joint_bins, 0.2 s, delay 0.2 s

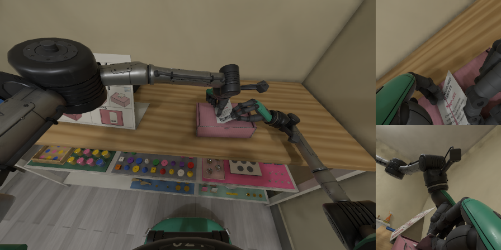R joints 26 34 -10 75 141 -83 -83, 490 -182 98, 4 93 -36, 16 35 92, 0, tips 13 41 124, 22 50 125, 5 52 124, -10 42 56, -22 41 51. L joints 104 2 -103 81 59 -72 86, 544 -127 84, 3 0 -100, -100 4 -3, 41, tips 15 -19 124, 24 -75 125, 6 -75 125, -10 -40 66, -21 -39 60. Torso joints 243. Base. Head 0 41. Camera 137 1 442, 66 0 -75, 0 -100 0

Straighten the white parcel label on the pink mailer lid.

128 129 129 129 128 128 129 0 128 124 129 128 131 129 128 131 129 128 128 128 128 128 128 128 128 128 128 128 128 128 109 128 128 128 128 128 128 128 128 128 128 128 128 128 128 128 128 128 128 128 128 128
